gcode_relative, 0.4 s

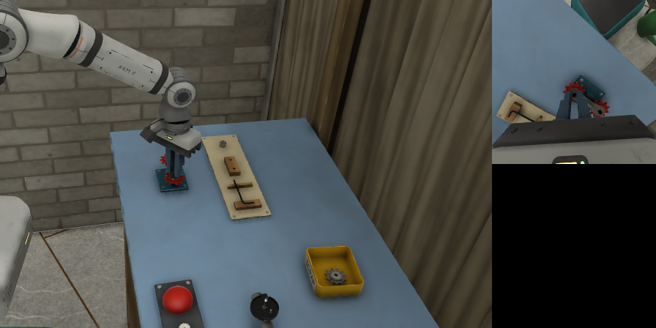R 518 175 67, 1 1 -100, -81 59 0, 11. Camera 529 -864 910, 12 78 -61, 99 -6 11

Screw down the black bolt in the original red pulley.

G91 G1 X0.4 Y-0.2 Z0.8 A-0.6 B-0.4 C50.6 S11.3
